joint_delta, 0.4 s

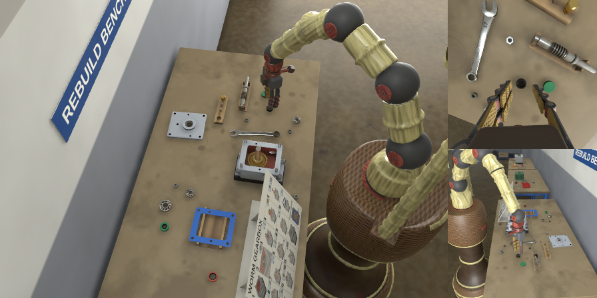R joints 19 32 30 84 0 33 -72, 602 -198 63, 0 0 -100, 80 -61 0, 49. Torso joints 325. Base. Camera 112 830 1465, 32 -43 -85, -84 -55 -4

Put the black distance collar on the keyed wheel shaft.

R498500500500499499503500 B500500500
